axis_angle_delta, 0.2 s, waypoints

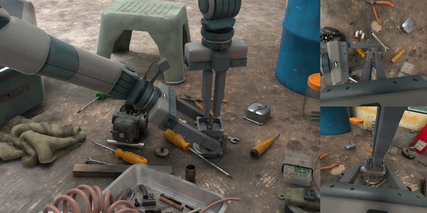R 756 187 45, 73 42 -54, 50 -87 0, 88. L 753 184 110, 0 0 -100, 75 67 0, 13. Camera 1064 -588 590, -44 75 -50, 86 51 1

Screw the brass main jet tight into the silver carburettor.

right position: 0.0 0.0 0.0; rotation: 0.46 0.88 -0.11 0.1; gripper: 8.0
left position: -0.1 0.0 0.0; rotation: -0.70 0.67 0.23 0.1; gripper: 0.7
